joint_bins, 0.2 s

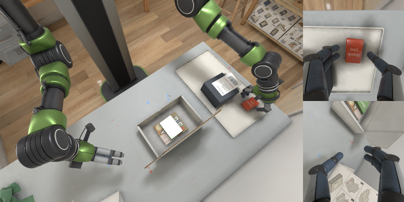R joints 13 8 104 0 -112 -58, 555 -256 950, 46 45 -77, 55 54 64, 50, tips 0 -34 145, 12 34 147, -12 33 146. L joints 13 32 46 11 -38 152, 699 370 816, 1 13 -99, 99 -11 0, 66, tips 0 42 145, 12 -41 147, -12 -41 147. Torso joints 702. Base. Camera 667 -133 1497, -34 17 -92, 58 81 -6

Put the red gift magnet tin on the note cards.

128 128 128 128 128 128 102 128 128 128 128 128 128 128 128 128 128 129 125 129 130 127 134 128 128 128 128 128 128 128 128 128 128 128 128 128
